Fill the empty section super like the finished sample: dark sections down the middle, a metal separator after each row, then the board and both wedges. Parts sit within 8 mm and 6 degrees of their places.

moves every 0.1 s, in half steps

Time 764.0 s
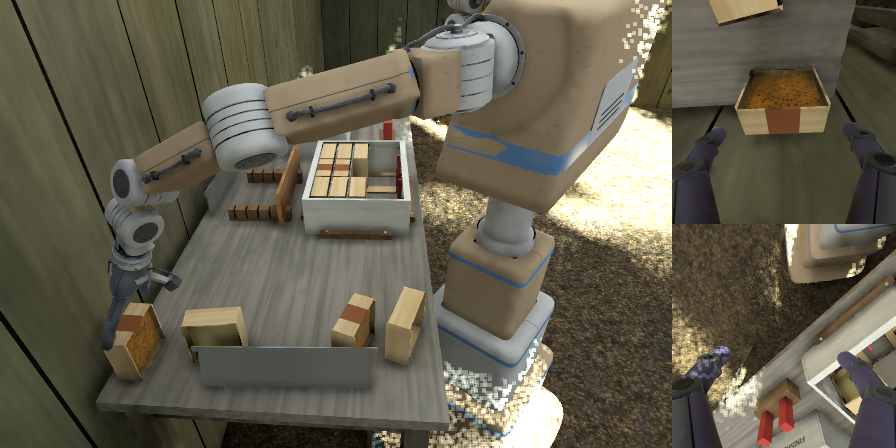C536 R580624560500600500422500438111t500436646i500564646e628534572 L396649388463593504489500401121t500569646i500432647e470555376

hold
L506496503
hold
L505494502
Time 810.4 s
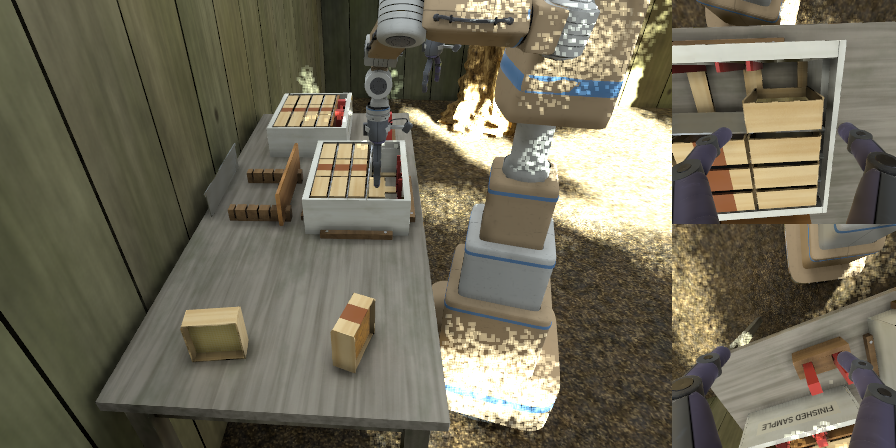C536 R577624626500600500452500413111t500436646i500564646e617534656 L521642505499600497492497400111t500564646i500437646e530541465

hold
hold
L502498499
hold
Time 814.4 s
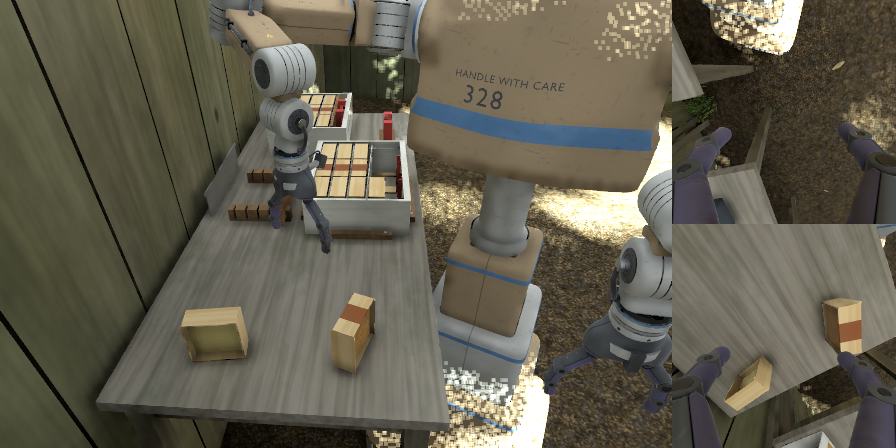C536 R478624410500600500578500438111t500436646i500564646e455534457 L588641335503600500597497476111t500564646i500436646e629540337

B510504523
B505502511
hold
hold
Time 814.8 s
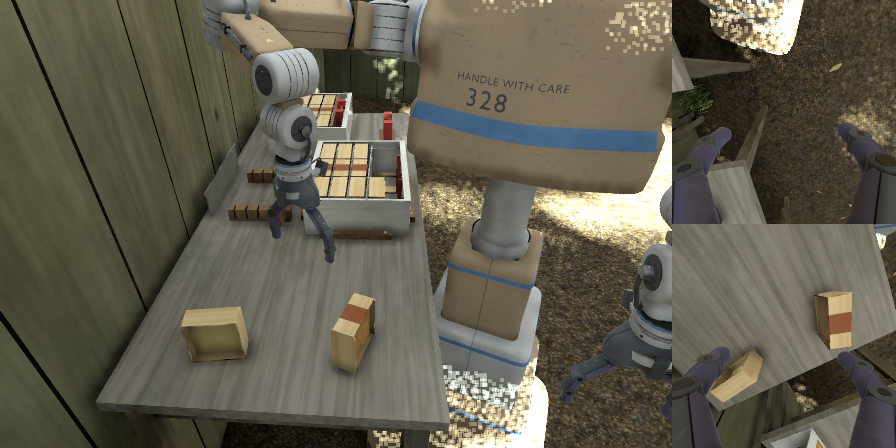C536 R478624405500600500580500440111t500436646i500564646e454534448 L591641333503600500598497479111t500564646i500436646e634539336

hold
hold
hold
R477506492496490502500t500495499i500505500 L521486500500494500500
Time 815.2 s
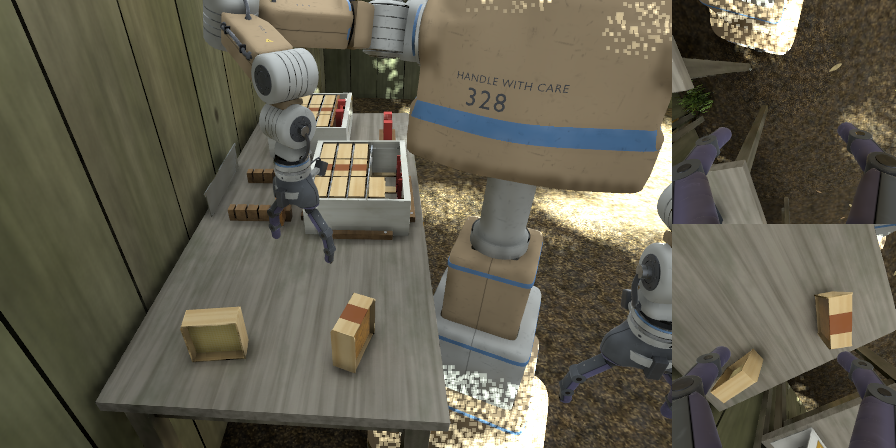C536 R478624405500600499581500441112t500436646i500564646e454534448 L591641333503600500598497479111t500564646i500436646e633540336

R449516487492478502500 L542470502501488502500
R431524483490470503500t500496500 L560456501499484503500
R421528480489464504500 L575448500499480503500
R416528475489462506500 L580446500501478502500
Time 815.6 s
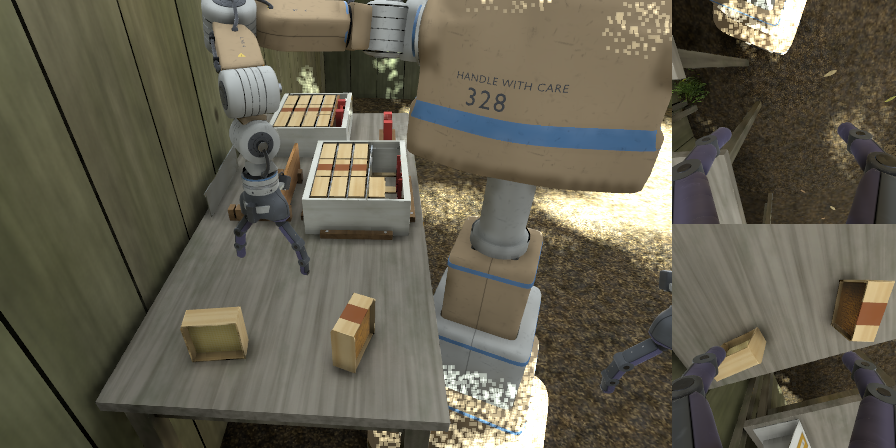C536 R462630400499600493592498461122t500431646i500569646e452538453 L605632333501600499600499493111t500564646i500436646e648534336

R414530476489462506500 L575448500501478502500
R416530475487464505500 L559458500501482502500
R414530476487464505500 L543470499503488501500
R412532477487462505500 L523484501502494499500
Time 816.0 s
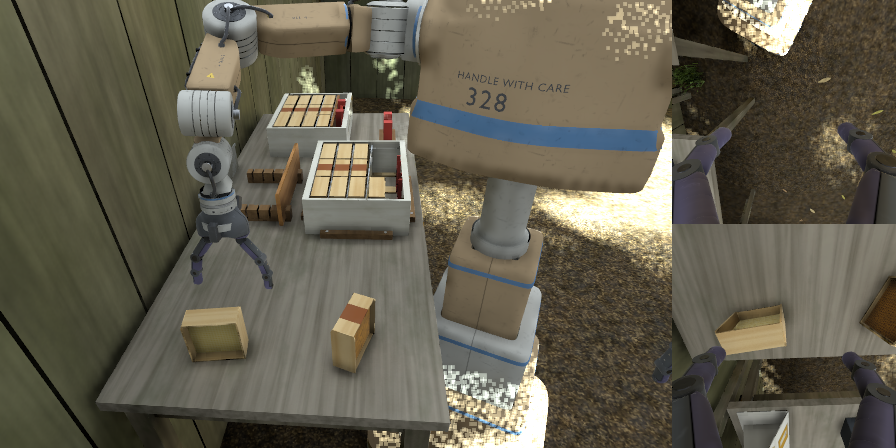C536 R446636395500599486599498484121t500431646i500569646e452542454 L615625333499600500600501503111t500564646i500436646e663530339

R417538477489464504500
R442548482491476505500
R469554489493486504500
R489536497
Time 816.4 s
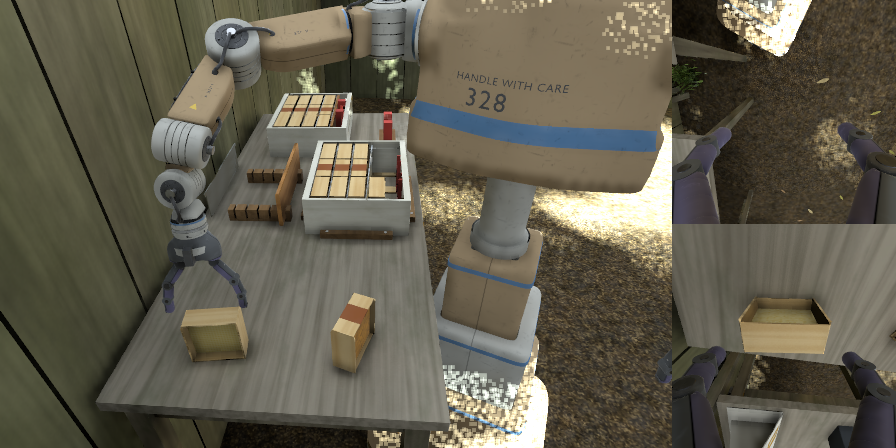C536 R432648391502598480600499505121t500431646i500569646e453549448 L616624333500600500600500504111t500564646i500436646e664530339

R500510500
R503498501499500503500
hold
hold
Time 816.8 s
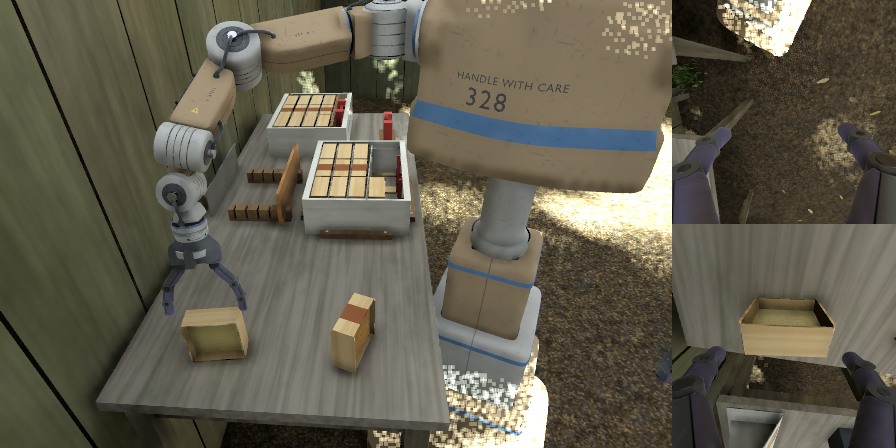C536 R432649391501598479600500505121t500431646i500569646e453550448 L616624333500600500600500504111t500564646i500436646e664530339

hold
hold
R505496502 L501496502
R506494499 Le491492500
hold
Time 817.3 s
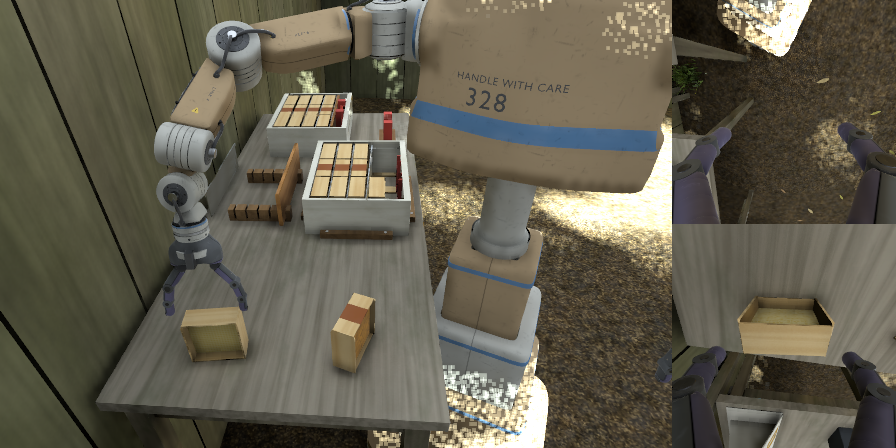C536 R432648390501598479600500505121t500431646i500569646e453550448 L616624333500600500600500504111t500564646i500436646e663529339

R504496500
hold
hold
R502518508
R502540512499498498500
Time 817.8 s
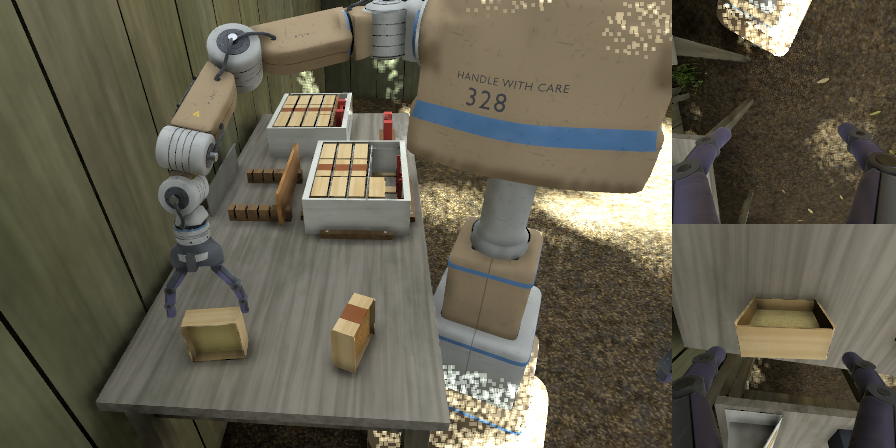C536 R432652391501598479600500505121t500431646i500569646e454551448 L616624333500600500600500504111t500564646i500436646e663529339

R503544510
R503534505500500500500
R504520503
R503504501
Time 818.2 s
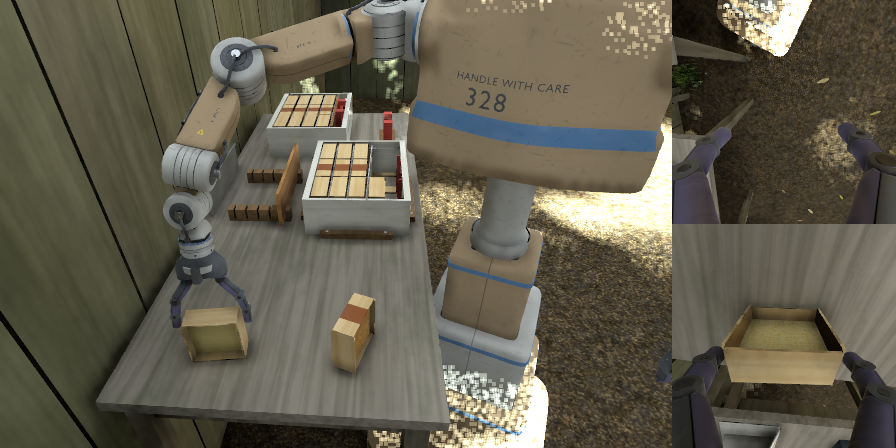C536 R433658392502598479600499506121t500431646i500569646e455557446 L616624333500600500600500504111t500564646i500436646e663529339

hold
Rt500506500i500493501
Rt500512500i500487501
Ri500487500
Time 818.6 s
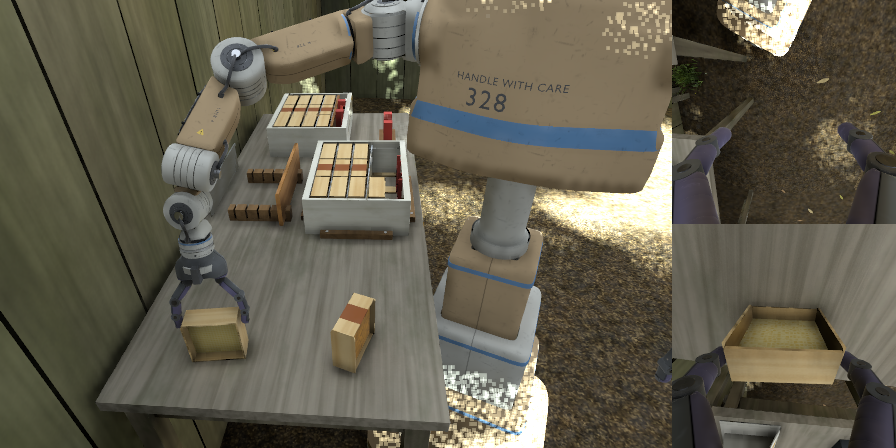C536 R433658392502598479600500505110t500437647i500563647e455557446 L616624333500600500600500504111t500564646i500436646e663529339

Rt500508500i500490500
Rt500497501i500497501
Rt500503502i500489503
Rt500510502i500480502
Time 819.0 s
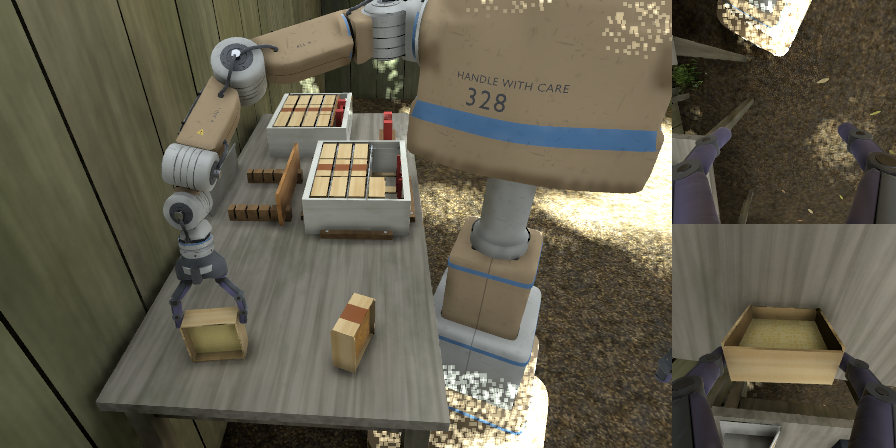C536 R433658392501598479600500505105t500438647i500559647e455557446 L616624333500600500600500504111t500564646i500436646e663529339

Rt500513502
R502492504t500516501i500479500
R504468503t500516501
R503438501
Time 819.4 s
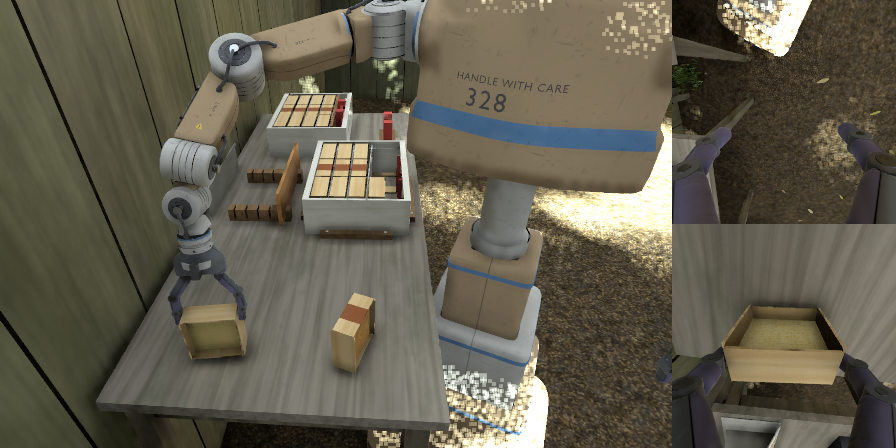C536 R432656392501598479600500505103t500439647i500559647e454555447 L616624333500600500600500504111t500564646i500436646e663529339

R503410501t500514501i500478501
R502394504
R502386504
R504388503
